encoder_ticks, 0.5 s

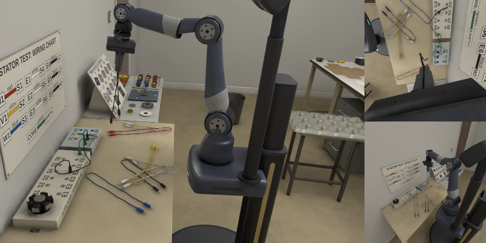R joints 15 18 63 2 93 -119, 492 -107 404, 12 0 -99, 96 24 12, 2. Torso joints 508. Base. Camera 274 1225 794, -4 -91 -42, -100 2 7
2218,2248,2763,2071,3103,699,2,508,0,0,2048

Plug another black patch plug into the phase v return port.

2276,2293,2911,2062,2952,627,0,508,0,0,2048
